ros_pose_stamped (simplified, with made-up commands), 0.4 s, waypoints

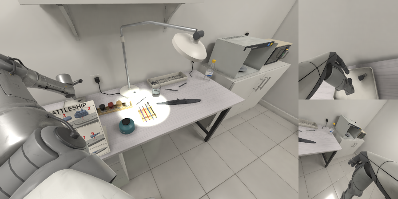R 603 -301 357, 0 0 -100, 100 0 0, 104, tips 9 -10 133, 25 112 135, 7 113 135, -11 113 131. L 338 920 54, 0 0 -100, -5 -100 0, 5, tips 17 -35 122, 19 -66 124, 7 -47 80, -11 -43 71. Base. Head 34 41. Camera 123 50 629, 62 42 -66, 57 -82 0
right_pose: {position: {x: 0.6026, y: -0.3008, z: 0.3571}, orientation: {x: -0.707, y: -0.707, z: 0.001, w: 0.001}}
right_gripper: {position: 0.1037}
right_thumb: {thumb_x: 0.0088, thumb_y: -0.0100, thumb_z: 0.1331}
right_index: {index_x: 0.0249, index_y: 0.1122, index_z: 0.1349}
right_middle: {middle_x: 0.0065, middle_y: 0.1127, middle_z: 0.1353}
right_ring: {ring_x: -0.0114, ring_y: 0.1131, ring_z: 0.1313}
left_pose: {position: {x: 0.3378, y: 0.9198, z: 0.0540}, orientation: {x: 1.000, y: -0.024, z: 0.002, w: 0.001}}
left_gripper: {position: 0.0050}
left_thumb: {thumb_x: 0.0172, thumb_y: -0.0355, thumb_z: 0.1221}
left_index: {index_x: 0.0186, index_y: -0.0662, index_z: 0.1236}
left_middle: {middle_x: 0.0070, middle_y: -0.0472, middle_z: 0.0800}
left_ring: {ring_x: -0.0107, ring_y: -0.0432, ring_z: 0.0713}
base: {forward: 0.0000, left: 0.0000, turn_left: 0.000}
head: {pan: 0.602, tilt: 0.720}

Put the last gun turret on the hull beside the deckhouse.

right_pose: {position: {x: 0.6027, y: -0.3010, z: 0.3568}, orientation: {x: -0.707, y: -0.707, z: 0.001, w: 0.000}}
left_pose: {position: {x: 0.3616, y: 0.9171, z: 0.0095}, orientation: {x: 1.000, y: -0.008, z: 0.000, w: 0.001}}
left_gripper: {position: 0.0057}
left_thumb: {thumb_x: 0.0174, thumb_y: -0.0357, thumb_z: 0.1221}
left_index: {index_x: 0.0185, index_y: -0.0663, index_z: 0.1236}
left_middle: {middle_x: 0.0070, middle_y: -0.0472, middle_z: 0.0796}
left_ring: {ring_x: -0.0107, ring_y: -0.0432, ring_z: 0.0711}
